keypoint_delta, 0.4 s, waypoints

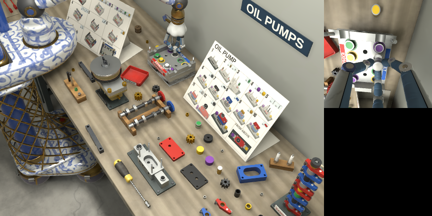R 71 1134 1408, -3 100 1, 99 3 14, 20, tips 0 -19 146, 16 9 146, -15 9 146. Base. Camera 1236, 0 74 67, 100 -1 0

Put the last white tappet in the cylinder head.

R500503500515500502486499497t500512494i486490492m514493492 B500500500
